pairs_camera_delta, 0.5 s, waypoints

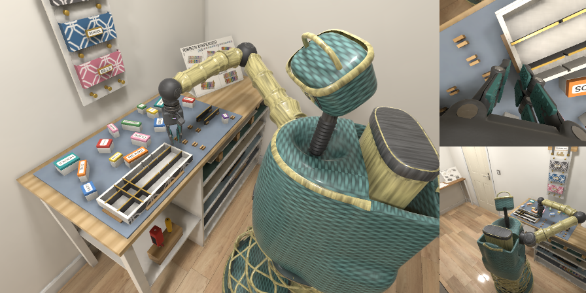R -198 -41 1068, -4 76 65, -94 19 -27, 20. Base. Camera 768, 3 -75 -66

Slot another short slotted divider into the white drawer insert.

position x=+62 y=-109 z=+129 rotation rx=-0.4 ry=+19.0 rz=+16.2 | base forward=+0 left=+0 turn_left=+0.0
